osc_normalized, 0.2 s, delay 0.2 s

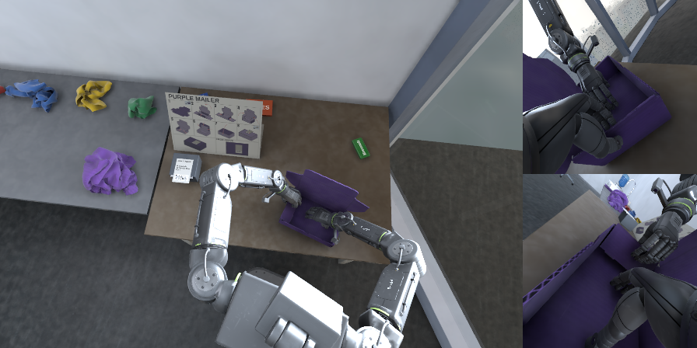R 459 -40 13, 1 3 -100, 17 99 3, 81, tips 13 -9 102, 18 89 104, 3 90 105, -11 90 102, -24 88 86. L 480 98 63, 0 0 -100, 2 100 0, 19, tips 14 -24 103, 18 -55 104, 3 -57 104, -10 -55 102, -23 -56 92. Base. Camera 106 72 1374, 32 14 -94, 37 -93 -1

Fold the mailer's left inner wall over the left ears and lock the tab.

[0.000, 0.000, 0.000, 0.000, 0.000, 0.000, -0.76, 0.000, 0.000, 0.000, 0.000, 0.000, 0.000, 0.000, 0.000, 0.000, 0.000, 0.000, 0.000, 0.000, 0.000, 0.000, 0.000, 0.000, 0.000, 0.000, 0.000, 0.000, 0.40, 0.000, 0.014, 0.005, 0.000, 0.000, 0.000, 0.000, 0.000, 0.000, 0.000, -0.009, 0.000, 0.000, 0.000, 0.000, 0.000, 0.000, 0.000]
